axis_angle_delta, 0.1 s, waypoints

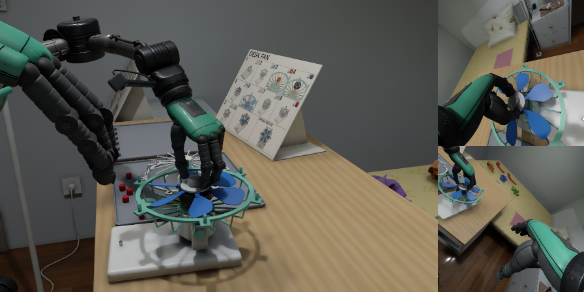R 419 -239 322, 0 0 -100, 91 42 0, 96, tips 15 -12 123, 21 106 124, 4 106 125, -13 107 122, -28 104 102. L 519 141 146, -1 0 -100, -76 65 1, 35, tips 15 -22 124, 24 -72 125, 7 -72 125, -10 -41 65, -21 -39 58. Base. Camera 574 -510 442, -2 94 -34, 100 2 -1

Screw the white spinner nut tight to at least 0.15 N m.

right position: 0.1 0.0 0.0; rotation: 0.76 0.07 -0.65 0.5; thumb: 0.0 0.0 0.0; index: 0.0 0.0 0.0; ring: 0.0 0.0 0.0
left position: 0.0 -0.1 0.0; rotation: 0.02 -0.01 1.00 35.4; gripper: 3.6; thumb: 0.1 0.0 0.0; index: 0.0 -0.1 0.0; middle: 0.0 0.0 0.0; ring: 0.0 0.0 0.1; little: 0.0 0.0 0.1
base: 0.0 -0.1 0.0
